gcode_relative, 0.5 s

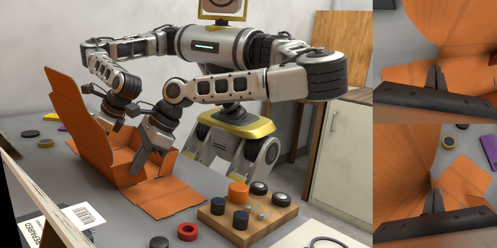R 454 -84 55, 24 -49 -84, -68 -70 21, 2. L 460 131 59, 38 -28 -88, -41 -91 11, 2. Base. Camera 850 695 391, -67 -68 -30, -73 69 5

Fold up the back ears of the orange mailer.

T1 G91 G1 X-12.6 Y-34.3 Z3.4 A12.7 B-5.2 C41.9 S0.0
T2 G91 G1 X0.0 Y0.0 Z0.0 A-0.1 B0.1 C-0.3 S0.0
